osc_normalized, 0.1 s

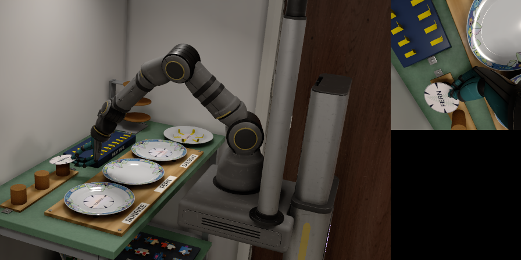R 603 15 55, 86 29 -43, -40 -14 -90, 0, tips 13 36 105, 18 46 105, 4 46 105. Base. Camera -238 1326 731, 30 -89 -34, -94 -34 8

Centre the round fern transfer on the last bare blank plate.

[-0.105, -0.042, 0.027, 0.000, 0.013, 0.028, 1.00, 0.000, 0.000, 0.000, 0.000, 0.000, 0.000, 0.000, 0.000, 0.000, 0.000, 0.000, 0.000]
